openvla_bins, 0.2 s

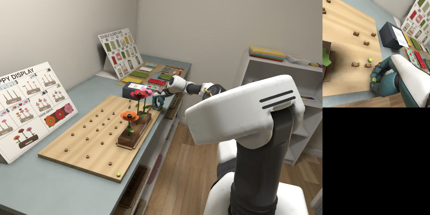R -22 4 1183, -11 87 48, -69 -42 59, 5, tips 15 36 124, 24 56 126, 5 56 125, -10 41 57, -22 41 52. Base. Camera 618, 11 -87 -49

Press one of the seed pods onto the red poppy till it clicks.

128 123 125 128 128 128 0 128 128 128 128 128 128 128 128 128 128 129 128 128 128 128 128 128 128
